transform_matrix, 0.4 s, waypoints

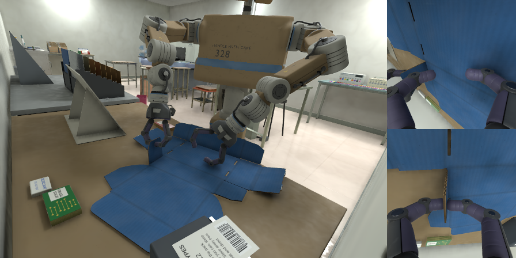R 543 -128 46, 28 13 -95, 14 97 18, 0, tips 0 -16 127, 0 0 125. L 480 -3 29, 14 -62 -78, 9 79 -61, 44, tips 0 29 129, 0 -32 130. Base. Camera 1021 177 352, -87 -33 -38, -38 92 8
right matrix: -0.949 0.145 0.279 0.543 0.187 0.973 0.133 -0.128 -0.252 0.178 -0.951 0.046; gripper: 0.000; thumb: 0.000 -0.016 0.127; index: 0.000 0.000 0.125
left matrix: -0.986 0.094 0.141 0.480 -0.013 0.788 -0.615 -0.003 -0.169 -0.608 -0.776 0.029; gripper: 0.044; thumb: 0.000 0.029 0.129; index: 0.000 -0.032 0.130
base: 0.000 0.000 0.000

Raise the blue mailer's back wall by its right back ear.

right matrix: -0.950 0.145 0.278 0.543 0.188 0.973 0.133 -0.127 -0.251 0.178 -0.951 0.045; thumb: 0.000 -0.006 0.125; index: 0.000 -0.012 0.121
left matrix: -0.988 0.091 0.128 0.477 -0.014 0.760 -0.649 -0.004 -0.157 -0.643 -0.750 0.017; gripper: 0.052; thumb: 0.000 0.037 0.132
